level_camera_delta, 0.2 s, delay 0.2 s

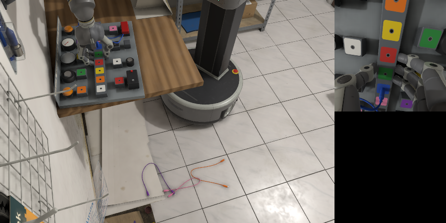R -281 901 916, 3 100 2, -96 3 -28, 37, tips 0 -41 176, 30 23 176, 0 20 176, -30 17 174. Base. Camera 1806, 3 82 57, 100 -3 0

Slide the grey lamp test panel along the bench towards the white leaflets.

R494506505501497499485t500546482i500485495m500487496r500491497 B500500500
